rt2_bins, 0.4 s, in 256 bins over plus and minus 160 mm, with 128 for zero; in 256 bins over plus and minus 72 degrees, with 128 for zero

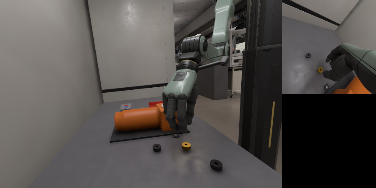R 371 580 86, -1 -1 -100, 51 86 -1, 33, tips 19 31 149, 31 83 150, 8 82 150, -13 48 80. Camera 391 964 260, 27 -94 -19, -96 -26 -10

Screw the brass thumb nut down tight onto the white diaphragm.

0 127 132 100 128 128 128 183 128 128 128 128 128 128 128 128 128 128 128 128
